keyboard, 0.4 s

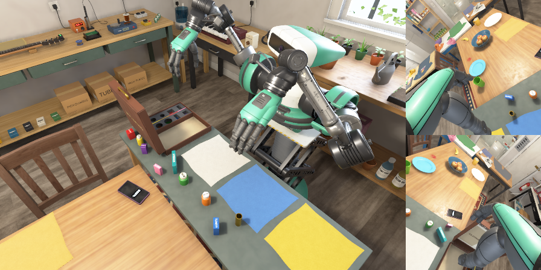R -80 442 840, 0 100 0, -77 0 -63, 76, tips 15 1 124, 24 90 126, 6 93 125, -10 40 66, -22 39 59. L 110 472 499, -1 100 0, 78 0 62, 96, tips 15 12 123, 21 -106 124, 4 -106 125, -13 -107 122, -28 -104 102. Base. Camera 1717, -3 68 73, 100 4 0

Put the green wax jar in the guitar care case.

R> a8 f71 s36 q3 x18 thumb 0 5 0 index 0 -4 0 middle 0 -5 0
